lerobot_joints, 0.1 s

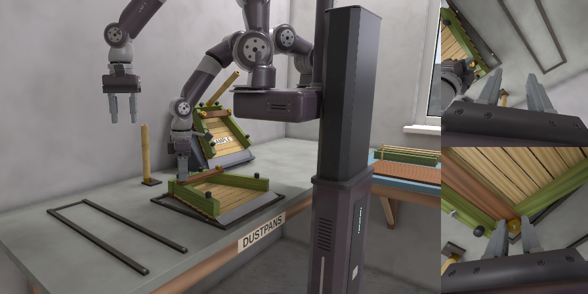R joints -64 68 20 54 0 38 12, 280 267 90, 0 0 -100, -79 61 0, 25. L joints 42 0 57 79 1 43 -88, 333 435 289, 1 -1 -100, 71 70 0, 43. Torso joints 830. Base. Camera -456 922 388, 64 -74 -20, -75 -66 0
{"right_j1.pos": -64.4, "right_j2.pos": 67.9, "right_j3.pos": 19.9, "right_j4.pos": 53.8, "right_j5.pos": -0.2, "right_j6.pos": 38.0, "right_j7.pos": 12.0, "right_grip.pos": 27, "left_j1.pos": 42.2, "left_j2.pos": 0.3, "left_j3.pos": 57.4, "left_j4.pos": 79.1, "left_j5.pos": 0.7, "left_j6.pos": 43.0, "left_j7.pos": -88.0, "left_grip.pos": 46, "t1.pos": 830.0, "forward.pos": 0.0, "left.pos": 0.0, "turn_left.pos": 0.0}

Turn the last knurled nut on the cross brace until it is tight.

{"right_j1.pos": -64.3, "right_j2.pos": 67.6, "right_j3.pos": 20.1, "right_j4.pos": 54.1, "right_j5.pos": 0.1, "right_j6.pos": 37.6, "right_j7.pos": 40.7, "right_grip.pos": 18, "left_j1.pos": 42.2, "left_j2.pos": 0.3, "left_j3.pos": 57.4, "left_j4.pos": 79.1, "left_j5.pos": 0.7, "left_j6.pos": 43.0, "left_j7.pos": -88.0, "left_grip.pos": 46, "t1.pos": 830.0, "forward.pos": -0.1, "left.pos": 0.0, "turn_left.pos": 0.0}
